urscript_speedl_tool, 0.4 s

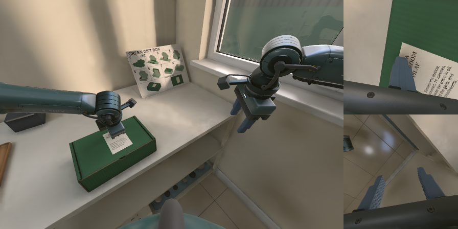R 211 279 317, 0 98 21, -2 -21 98, 60. L -236 384 379, -31 86 40, 53 51 -68, 0. Base. Head 0 39. Camera 478, 0 63 78, 100 0 0

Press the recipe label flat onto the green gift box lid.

speedl(in_tool([0.000, 0.000, 0.000, 0.00, 0.00, 0.00]), a=5) # right
rq_move(116) # right
speedl(in_tool([-0.064, -0.052, -0.116, -0.05, 0.01, 0.00]), a=5) # left
rq_move(162) # left
set_base([0.000, 0.000, 0.000])
set_head([0.00, 0.00])
